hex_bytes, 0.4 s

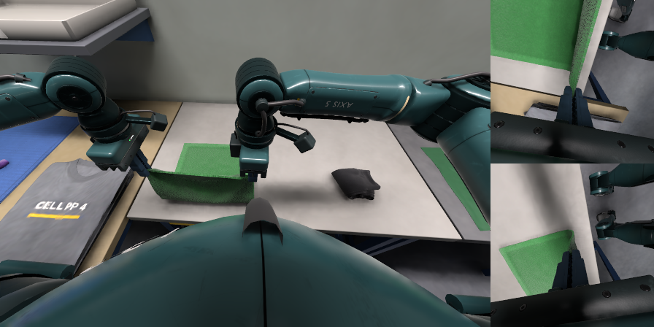R 18 334 228, 0 100 0, -8 0 -100, 3. L -240 337 245, 0 100 1, -7 1 -100, 4. Base. Head 4 52. Camera 1305, 0 79 62, 100 0 0

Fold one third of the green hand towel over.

800800800800800800FFF7F5803802800800800FFF800800800800800
